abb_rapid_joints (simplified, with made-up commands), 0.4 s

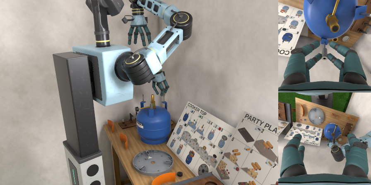R joints 118 2 -63 89 -59 115 -169, 282 48 1338, 0 0 -100, 0 100 0, 112, tips 19 -66 131, 19 66 131, -19 66 131, -19 -66 131. L joints 67 40 -73 108 63 -92 -26, 484 126 1007, 21 -1 -98, 0 100 -1, 22, tips 19 19 131, 19 -19 131, -19 -14 129, -19 14 129. Torso joints 787. Base. Camera -416 -951 1466, 53 79 -31, 82 -57 -5
T_ROB_R: MoveAbsJ [118.4,2.3,-62.9,89.2,-58.8,115.1,-169.0], v10, fine, tool0;
T_ROB_R: g_MoveTo 111.7;
T_ROB_R: Set_thumb [18.6,-65.8,131.2];
T_ROB_R: Set_index [18.6,65.7,131.2];
T_ROB_R: Set_middle [-18.6,65.7,131.2];
T_ROB_R: Set_ring [-18.6,-65.7,131.2];
T_ROB_L: MoveAbsJ [67.1,39.6,-73.1,108.4,63.1,-91.6,-25.7], v10, fine, tool0;
T_ROB_L: g_MoveTo 22.4;
T_ROB_L: Set_thumb [18.5,19.3,130.9];
T_ROB_L: Set_index [18.6,-19.3,131.0];
T_ROB_L: Set_middle [-18.6,-13.7,129.0];
T_ROB_L: Set_ring [-18.6,13.8,129.0];
Set_torso [786.9];
Set_base [0.0,0.0,0.0];

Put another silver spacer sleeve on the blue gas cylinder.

T_ROB_L: MoveAbsJ [66.7,39.7,-73.3,108.4,62.7,-91.2,-25.8], v10, fine, tool0;
T_ROB_L: g_MoveTo 22.6;
T_ROB_L: Set_thumb [18.5,19.2,131.6];
T_ROB_L: Set_index [18.6,-19.6,131.1];
T_ROB_L: Set_middle [-18.6,-5.8,125.7];
T_ROB_L: Set_ring [-18.6,6.0,125.7];
Set_base [-0.2,0.1,0.0];
